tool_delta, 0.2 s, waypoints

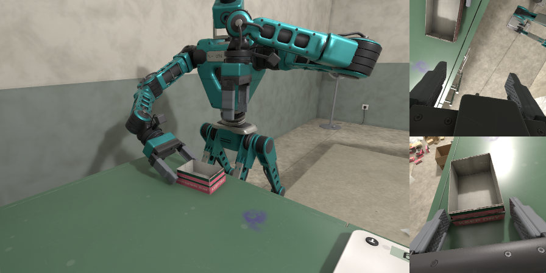R -62 294 575, 69 55 -47, -56 0 -83, 94. L 81 134 603, -1 100 0, 48 1 88, 94. Camera 315, -1 32 95, 100 2 0

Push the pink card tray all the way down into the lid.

R500500494 L500500500500500500500
